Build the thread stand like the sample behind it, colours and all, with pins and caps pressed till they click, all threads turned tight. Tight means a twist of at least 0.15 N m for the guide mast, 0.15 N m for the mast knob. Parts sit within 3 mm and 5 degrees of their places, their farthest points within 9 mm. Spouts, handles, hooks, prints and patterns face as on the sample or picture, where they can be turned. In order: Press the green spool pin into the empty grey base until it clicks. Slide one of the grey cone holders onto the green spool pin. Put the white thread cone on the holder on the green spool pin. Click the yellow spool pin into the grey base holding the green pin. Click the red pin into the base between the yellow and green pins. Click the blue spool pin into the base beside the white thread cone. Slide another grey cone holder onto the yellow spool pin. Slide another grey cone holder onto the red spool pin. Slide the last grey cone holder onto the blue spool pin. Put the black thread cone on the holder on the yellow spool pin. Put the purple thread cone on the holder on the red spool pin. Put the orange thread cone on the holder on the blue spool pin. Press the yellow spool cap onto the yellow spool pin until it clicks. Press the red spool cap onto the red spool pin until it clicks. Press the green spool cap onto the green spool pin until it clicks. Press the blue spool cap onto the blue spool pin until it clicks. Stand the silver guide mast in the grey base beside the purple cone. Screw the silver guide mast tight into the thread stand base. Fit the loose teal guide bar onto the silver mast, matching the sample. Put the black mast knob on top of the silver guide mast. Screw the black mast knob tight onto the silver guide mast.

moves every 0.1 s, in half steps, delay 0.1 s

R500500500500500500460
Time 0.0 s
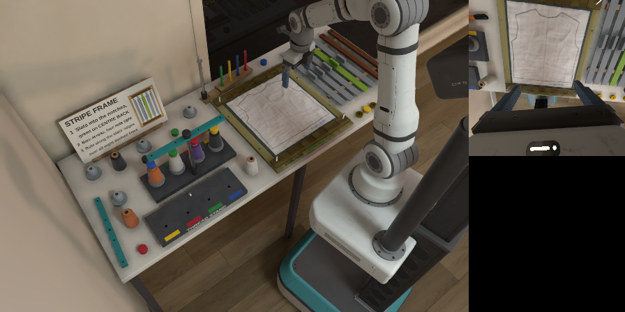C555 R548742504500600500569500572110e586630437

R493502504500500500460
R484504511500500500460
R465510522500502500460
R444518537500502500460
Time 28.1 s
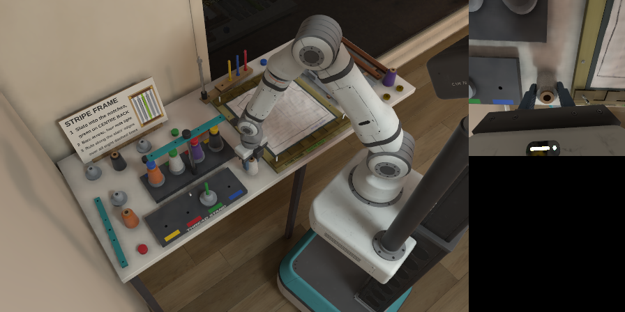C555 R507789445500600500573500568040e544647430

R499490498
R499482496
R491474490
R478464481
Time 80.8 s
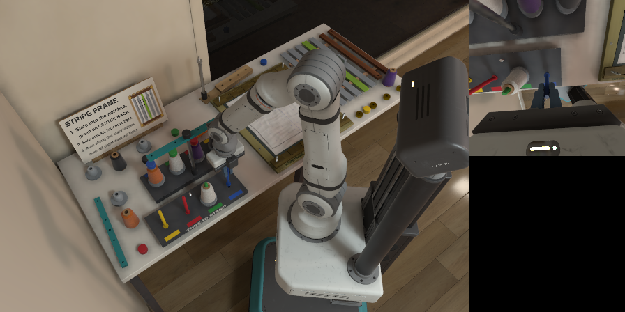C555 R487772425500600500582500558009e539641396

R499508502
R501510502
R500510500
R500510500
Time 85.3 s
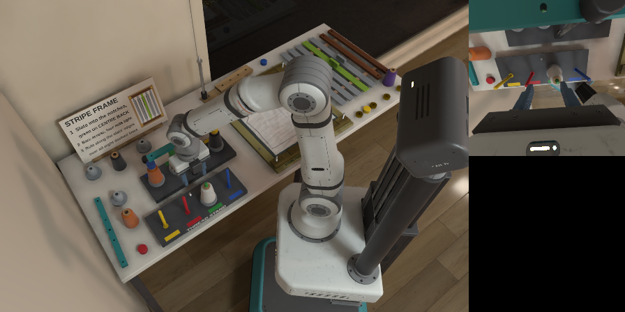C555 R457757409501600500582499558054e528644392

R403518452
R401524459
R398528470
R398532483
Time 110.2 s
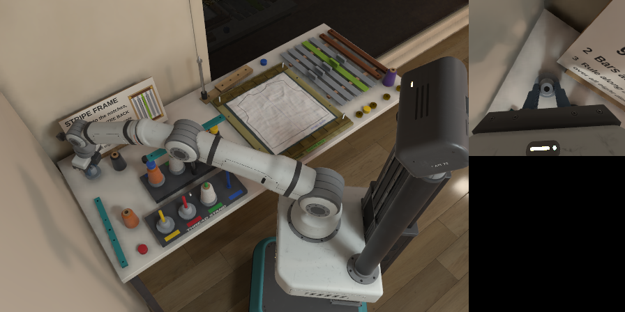C555 R364791443479598506528500596029e463711414

R536468444500484500500
R549460430500480500500
R557454424500476500500
R561452422499474498500
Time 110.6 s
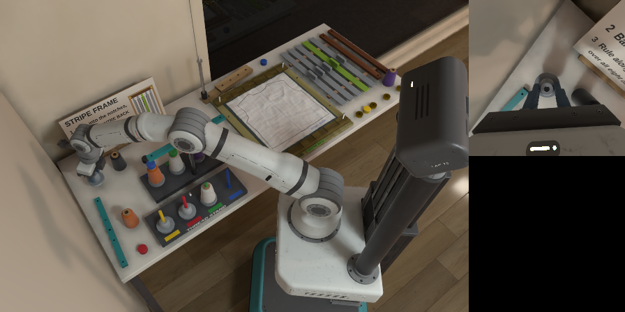C555 R374783429478597504514500599029e470690407

R564454426499474498500
R567454427499474498500
R570454430498472499500
R573454436498470499500
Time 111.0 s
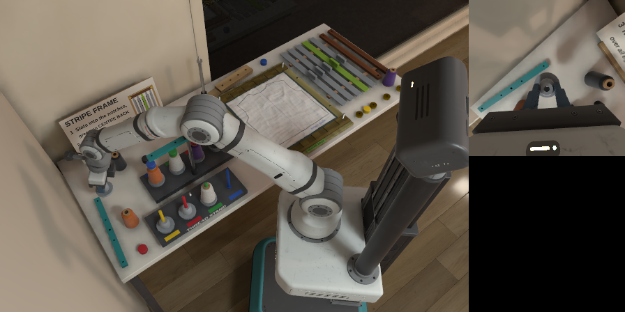C555 R388773413478598499494500600029e482672399

R579456442499468498500
R584458445500466500500
R588460452500466500500
R593462461499466498500
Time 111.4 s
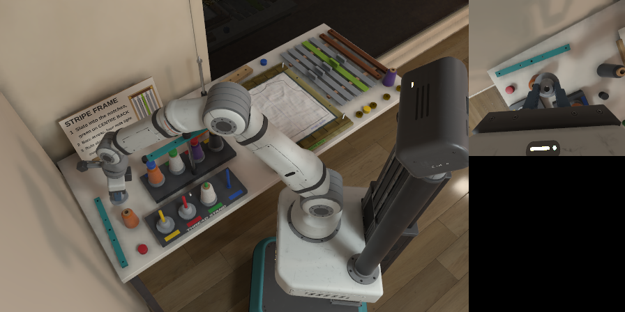C555 R406764401478597494469499595029e498658394

R598466472499464498500
R599470483499464498500
R600472493499464498500
R602476502499464498500
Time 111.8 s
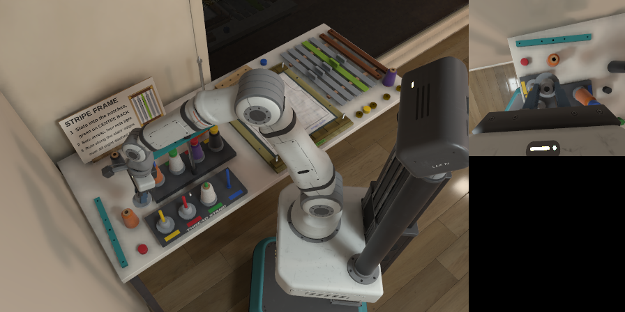C555 R428757396481598488445499583029e515648392

R603480512499464498500
R604482523499464498500
R600486532499464498500
R599490541499466498500
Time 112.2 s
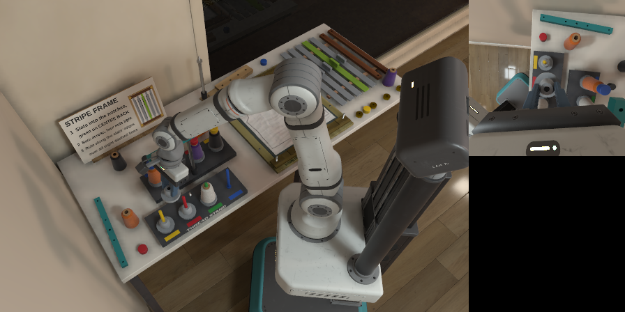C555 R448754399485598484427500568029e529643392

R597496548499468498500
R594500554500470500500
R590504560500470500500
R586508561499472498500
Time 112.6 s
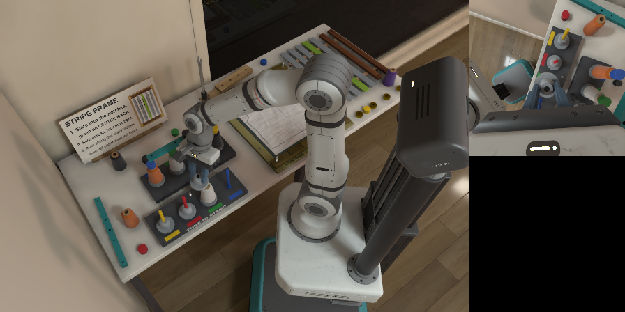C555 R471753412489597480411499546029e545640392

R575512560501476498500
R563516555501480498500
R547516543502486499500
R531516529500490500500
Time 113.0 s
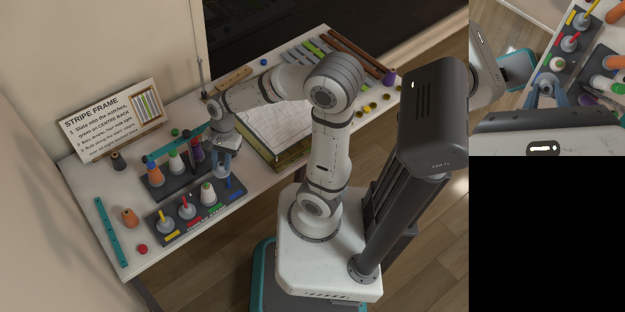C555 R484756422493597479405500533029e548640392

R515516517
R502516508
R499510502502500499500
hold
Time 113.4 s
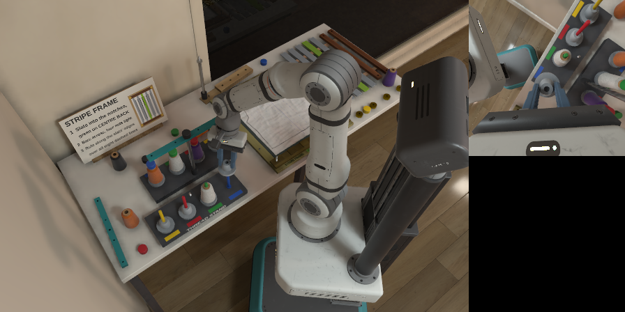C555 R487760425493598479404500530029e546640394

R500500500
R500500500
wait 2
R501500502
R499504504
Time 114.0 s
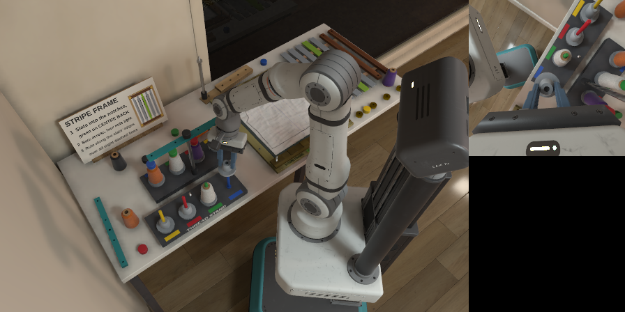C555 R487760425493598479404500530029e546640394

R499508504
R499508502
R500508500
R500510500
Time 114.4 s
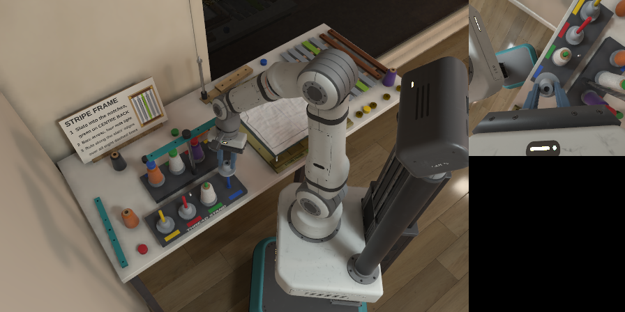C555 R487761425493598479404500530029e544641395

R500510500
R500510500
R500510500
R500510500
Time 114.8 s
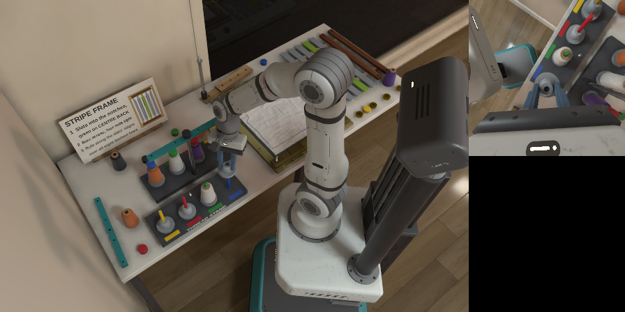C555 R487764425493598479404500530029e543641397

R500508500
R500506500
R500506500
R500506500
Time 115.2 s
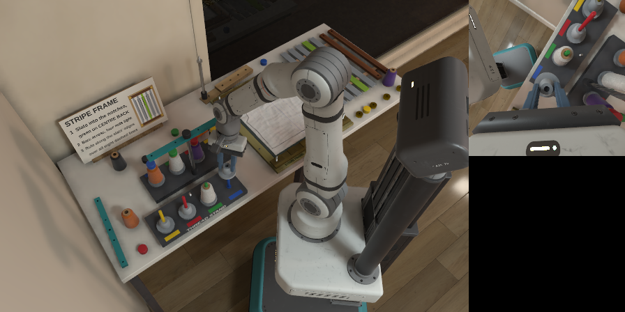C555 R487766425493598479405500530029e542641398

hold
hold
hold
R500508500
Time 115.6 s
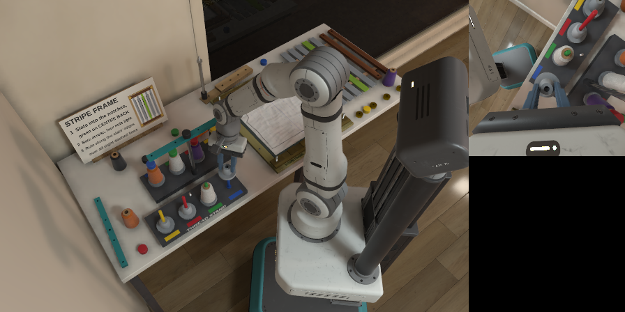C555 R487766425493598479404500530029e541641398

R500520500
R500540500
R500554500
R500560500
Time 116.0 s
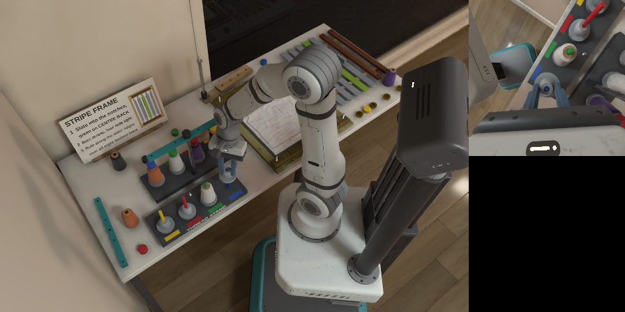C555 R487773425493598479404500530029e538642401

R500558500
R502548499
R500536500
R500524500
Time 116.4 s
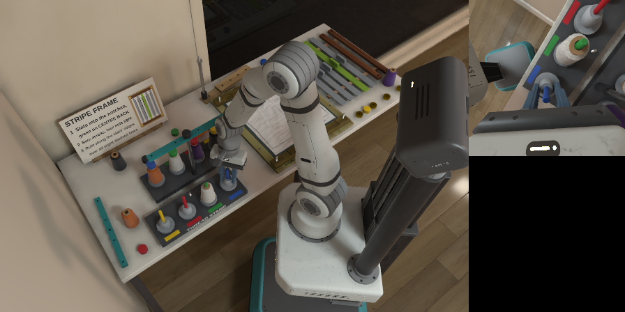C555 R487785425493598479404500530029e527647409

R500514500
R500506500
hold
hold
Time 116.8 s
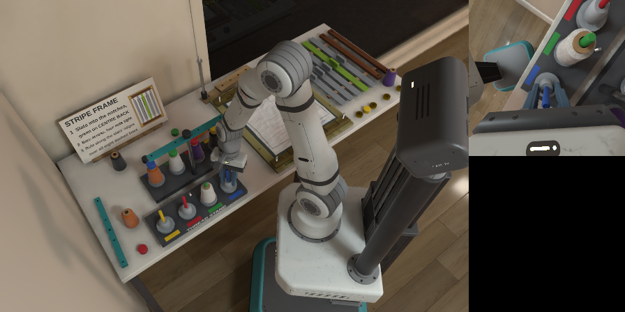C555 R487787425493598479404500530029e525647411

R500500500500500500510
R500500500500500500506
hold
hold
hold
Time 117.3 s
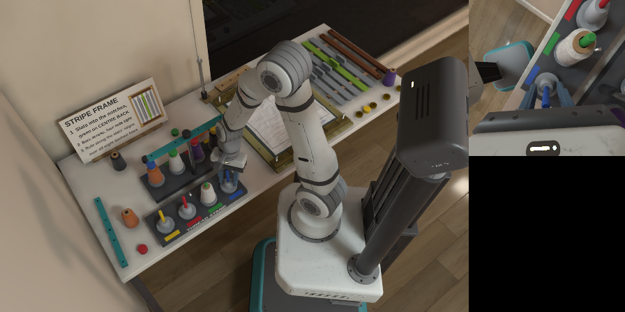C555 R487787425493598479404500530039e525647411

hold
R500498500500500500508
R500488500
R500472500
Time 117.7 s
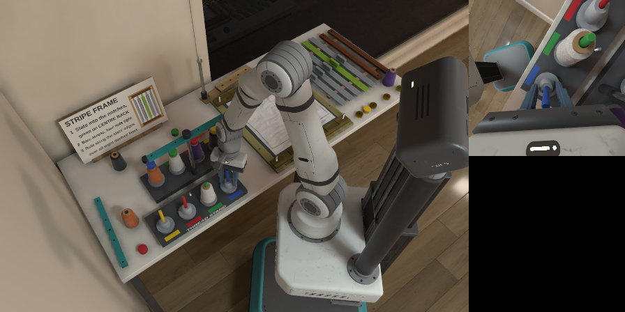C555 R487786425494598479405500530043e526647410

R500448500
R500430500
R502420499
R498416501500500500520
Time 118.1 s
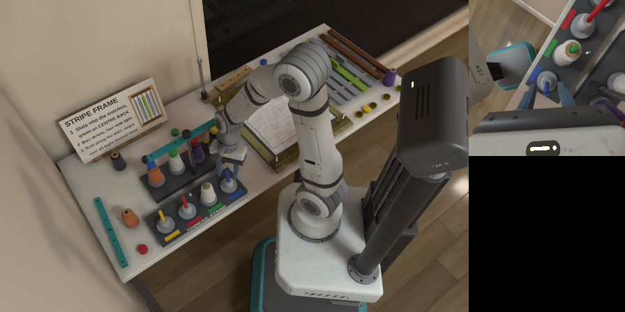C555 R487772425493598480404500530043e537642401

R489414497500498500500
R477416492499496498500
R457420487501494498500
R439424484502490499500
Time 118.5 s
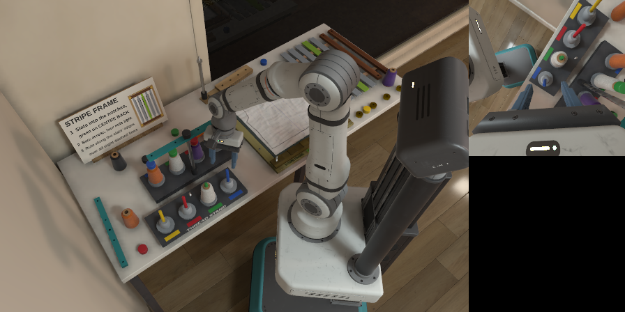C555 R482754424495598480404500527063e546640393

R425430484502486499500
R418438488504486499500
R410446496504486499500
R408452505504484501500
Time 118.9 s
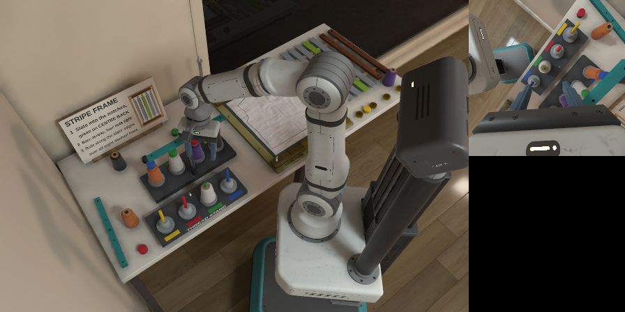C555 R464739421497598483401500517063e541641394

R404462514506482500500
R403470523506482500500
R401484532504482501500
R403496538506482500500
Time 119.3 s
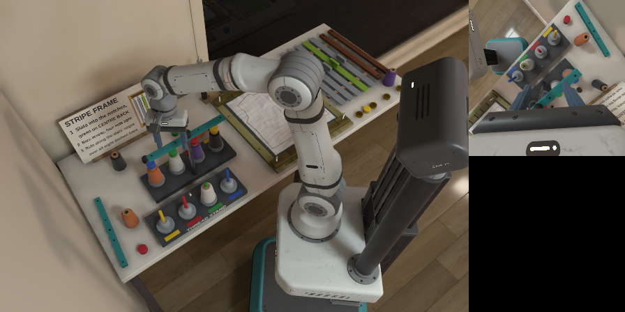C555 R443733426500599487400500503063e525645400

R404512542506482500500
R409526544506482500500
R414540547505482503500
R419550546505484503500
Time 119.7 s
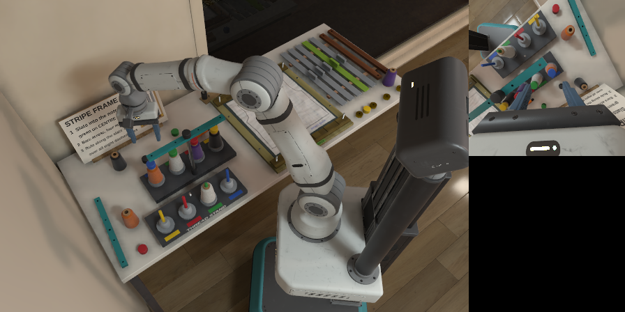C555 R423738435502600491401501489063e505655407

R423558543505484503500
R426564540505486503500
R429570537505486503500
R431574536505486503500
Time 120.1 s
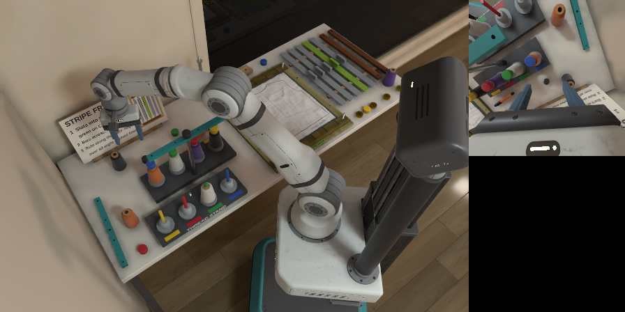C555 R408749443501600494402500479063e493666412

R433576534505488503500
R435576529505488503500
R442570523505488503500
R451560518505490503500
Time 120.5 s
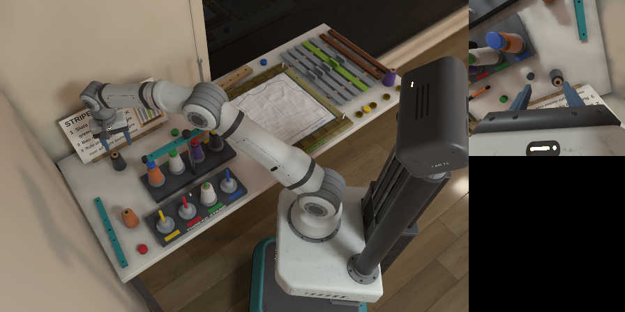C555 R394766450501600498405500470063e479683417

R464546512502494501500
R477532507501496502500
R488522503
R498518501
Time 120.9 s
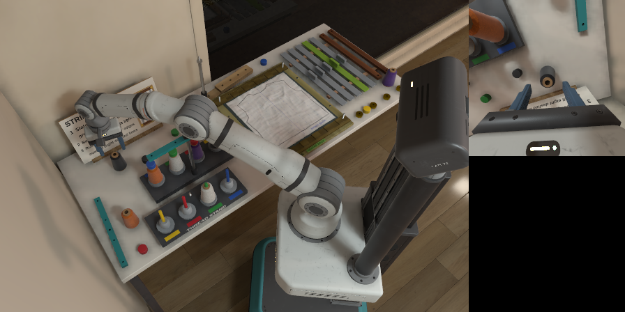C555 R387776452500600499406500465063e471696419

hold
hold
R501498502
hold
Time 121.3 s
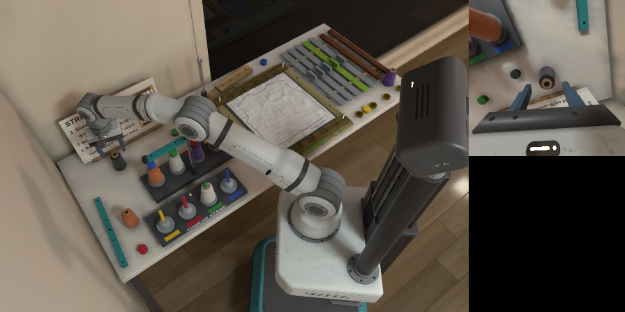C555 R387777452500600500406500465063e471696420

R500500500
hold
R500502500
R500514500
R500526500
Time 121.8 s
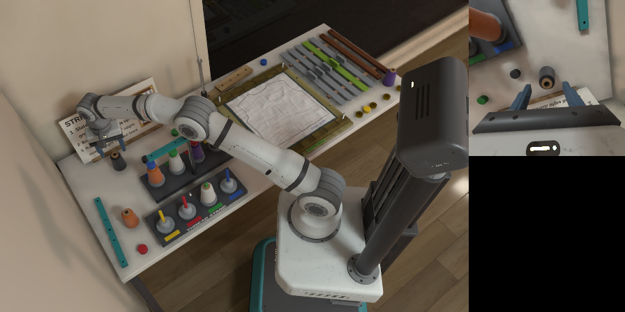C555 R387778452500600500406500465063e471697420

R500538500
R500546500
R500540500
R502528499
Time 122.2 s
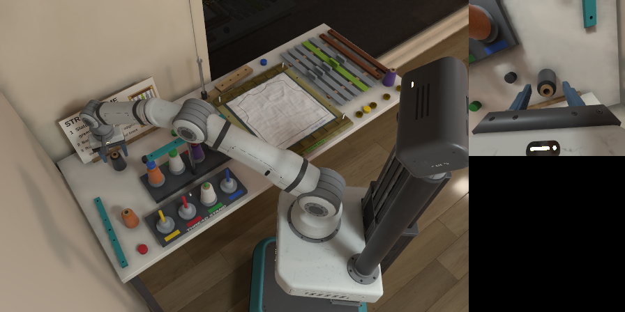C555 R386787452500600499406500465063e469701420

R502512499
hold
hold
R500498500502500499460
R500498500502500499460
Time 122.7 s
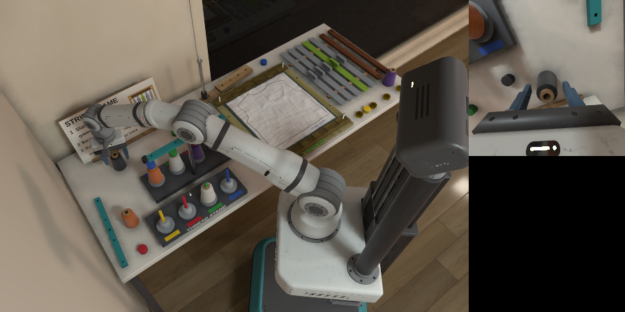C555 R387789452500600499406500465063e469701420

R500500500500500500460
R500500500500500500460
R500500500500500500460
R500500500500500500460
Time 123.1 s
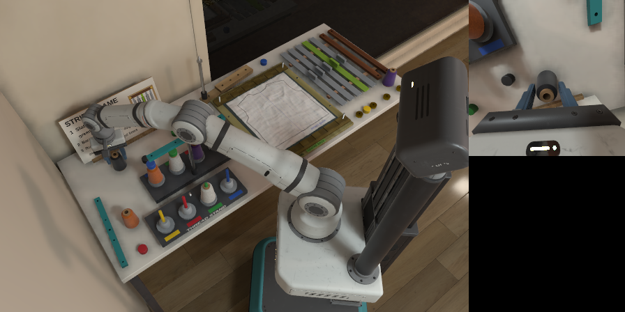C555 R386789452500600500406500465042e469701420

R502500499500500500490
R502500499500500500490
R500494500500500500490
R500488500
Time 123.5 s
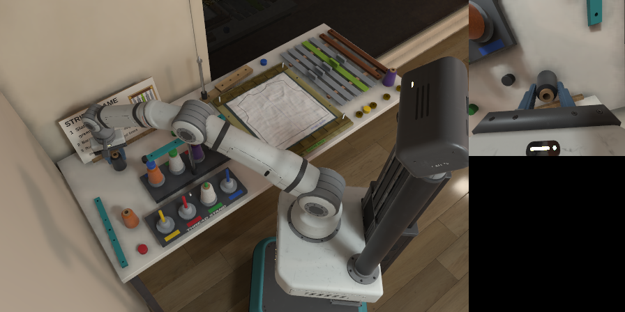C555 R387789452500600500406500465041e469701420

R505482488
R512480470500498500500
R520472447
R529466427500496500500
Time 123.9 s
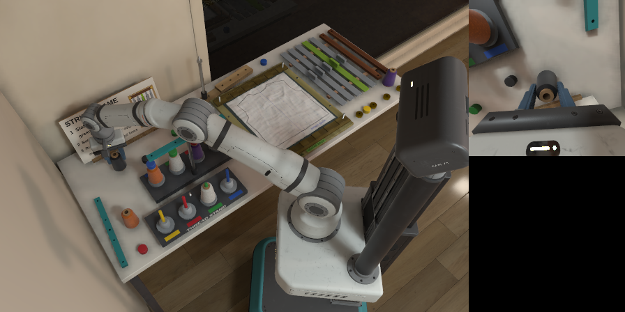C555 R388785448500600500406500465041e471694416

R537458417500496500500
R542452413500496500500
R547450416498496499500
R552448419498494499500
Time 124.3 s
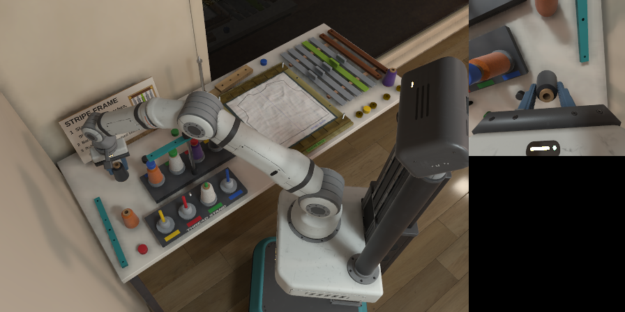C555 R396776430500600501407500462041e480677406

R554446420
R557444424500496500500
R560446427500494500500
R563446430
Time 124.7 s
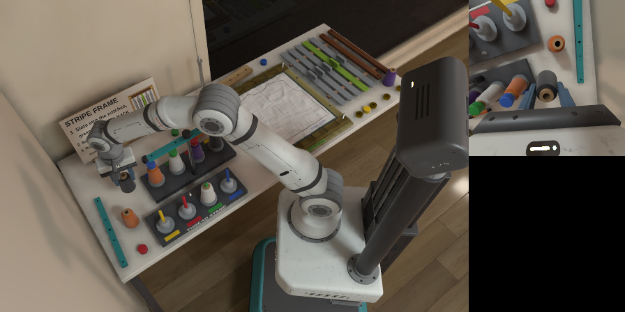C555 R409765413499600500409499459041e493662397

R566448434499496498500
R571450434499496498500
R572460440499496498500
R570474445499496498500
